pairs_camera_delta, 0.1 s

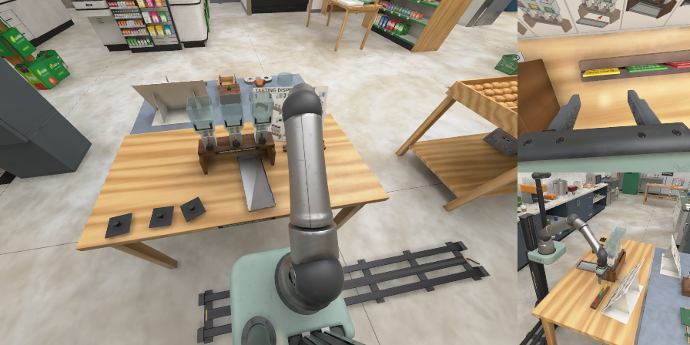R 193 -178 931, 0 56 83, 100 -5 4, 70. Base. Camera 740, 0 -60 -80

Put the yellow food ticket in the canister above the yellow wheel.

position x=-2 y=-9 z=+18 rotation rx=+0.4 ry=-0.1 rz=+0.0
